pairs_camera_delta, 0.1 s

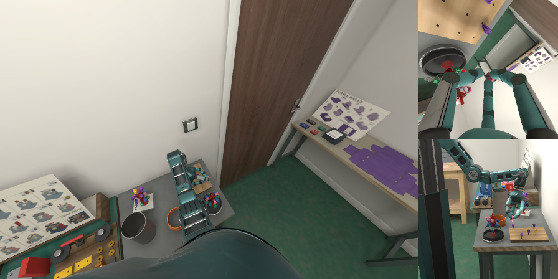R -25 222 814, 74 34 58, 53 -82 -20, 15, tips 0 -20 152, 11 7 153, -12 7 154. Base. Head 20 47. Camera 880, 0 -68 -73

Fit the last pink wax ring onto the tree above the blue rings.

position x=+4 y=+6 z=-11 rotation rx=+5.0 ry=+9.7 rz=+14.9 grip=-15 thumb thumb_x=+0 thumb_y=+0 thumb_z=-1 index index_x=-4 index_y=-3 index_z=-2 middle middle_x=+3 middle_y=-2 middle_z=-1 | base forward=+0 left=+0 turn_left=+0.0 | head pan=+0.1 tilt=+0.1
